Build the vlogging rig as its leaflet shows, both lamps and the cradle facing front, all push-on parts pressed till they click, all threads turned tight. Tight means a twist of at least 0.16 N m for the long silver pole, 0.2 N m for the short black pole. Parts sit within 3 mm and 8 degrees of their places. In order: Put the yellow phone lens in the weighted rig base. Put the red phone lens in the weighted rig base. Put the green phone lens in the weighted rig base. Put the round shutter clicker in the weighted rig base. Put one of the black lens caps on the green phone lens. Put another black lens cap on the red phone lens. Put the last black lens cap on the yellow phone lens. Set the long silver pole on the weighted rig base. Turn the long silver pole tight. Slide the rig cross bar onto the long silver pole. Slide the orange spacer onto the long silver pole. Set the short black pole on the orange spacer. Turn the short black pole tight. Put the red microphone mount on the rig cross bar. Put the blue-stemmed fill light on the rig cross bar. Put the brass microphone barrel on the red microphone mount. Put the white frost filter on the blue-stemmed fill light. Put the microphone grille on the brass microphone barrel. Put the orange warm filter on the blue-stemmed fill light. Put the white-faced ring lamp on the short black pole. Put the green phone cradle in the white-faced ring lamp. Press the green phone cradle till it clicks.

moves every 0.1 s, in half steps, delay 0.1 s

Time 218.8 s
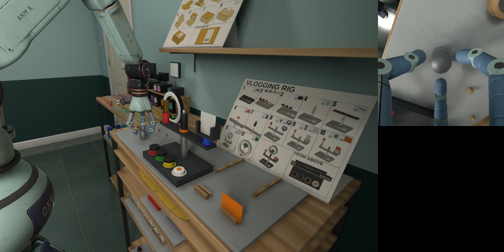C521 R448579449499600500578501562045t500470647i527515647m473515646e425448400

R500518500t500505500i494497500m504498500
R500508500t500505500i494497500m504498500
Rt500505500i494497500m504498500
Rt500505500i494497499m504498500
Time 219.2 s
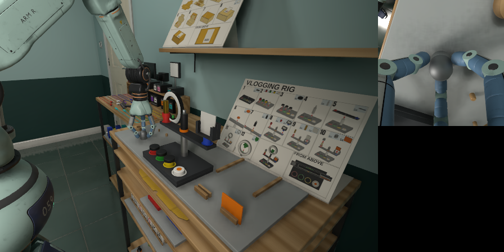C521 R448581449500600500578500562032t500476647i520511647m478513647e426449401

Rt500505500i494497499m504498500
Rt500507497i491495496m507496497
Rt500520490i475485484m524486486
Rt500531480i463477468m537478470
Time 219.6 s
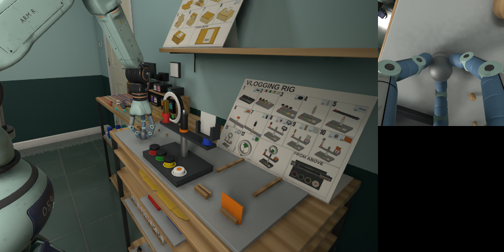C521 R448581449500600500578500562027t500479646i517511647m480512646e426449401

Rt500532479i462477466m538478468
R500498500t500526485i468480475m532481477
R503484498t500524487i470481478m530482480
R505464496t500523487
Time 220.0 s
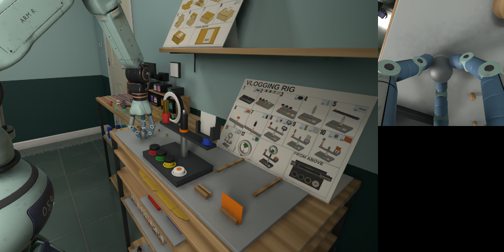C521 R449580449500600500578500562025t500480646i516511646m481512646e426448400

R508440491
R512424486
R517412482
R521408478t500527484i467479473m533481475
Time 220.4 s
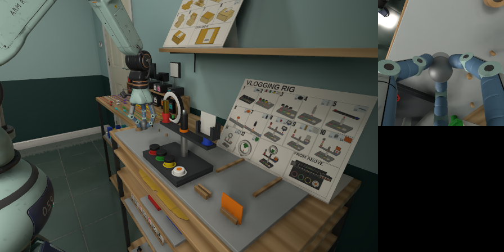C521 R451564446500600500578500562025t500480646i516510646m481511646e422440392

R524408476t500530481i464477469m536479471
R528412474t500533478i461476464m539477466
R532414470
R536418465
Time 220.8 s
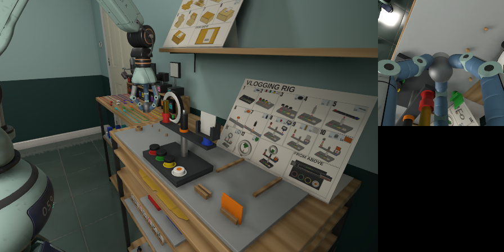C521 R457544440500600500578500562025t500481645i516511646m481512645e418432380

R542426460t500532479i461475464
R550434454
R553454454
R552474460t500530481i463476467m537478470
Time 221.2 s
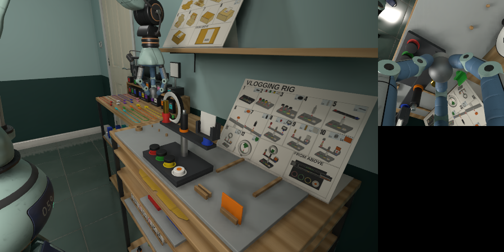C521 R468530431499600500578500562025t500481645i516511646m481512645e417429372

R544494469t500527484i466478472m534480474
R535506480t500523487i471480478m530482480
R524512492
R514512499
